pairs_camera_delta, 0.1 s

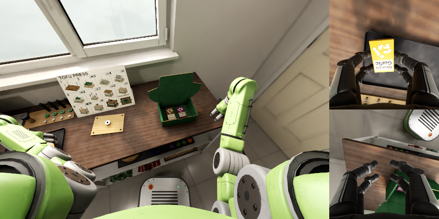R 320 40 690, -2 51 86, -85 44 -28, 27, tips 18 -21 147, 18 21 147, -18 21 146, -18 -21 147. L -694 218 684, 0 58 81, -85 43 -31, 45, tips 19 27 146, 18 -34 147, -18 -30 146, -18 31 146. Base. Head 0 54. Camera 722, 0 -59 -81

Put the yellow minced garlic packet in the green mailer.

R: position x=+1 y=+0 z=+0 rotation rx=+0.0 ry=-0.1 rz=+0.1 grip=+1 thumb thumb_x=+0 thumb_y=+0 thumb_z=+1 index index_x=+0 index_y=+0 index_z=+0 middle middle_x=+0 middle_y=+0 middle_z=+0 ring ring_x=+0 ring_y=+0 ring_z=+0 | L: position x=+8 y=-30 z=-36 rotation rx=-0.1 ry=+0.0 rz=+0.0 grip=-15 thumb thumb_x=+0 thumb_y=-7 thumb_z=-2 index index_x=+0 index_y=+11 index_z=-2 middle middle_x=+0 middle_y=+13 middle_z=-3 ring ring_x=+0 ring_y=-14 ring_z=-3 | base forward=+0 left=+0 turn_left=+0.0
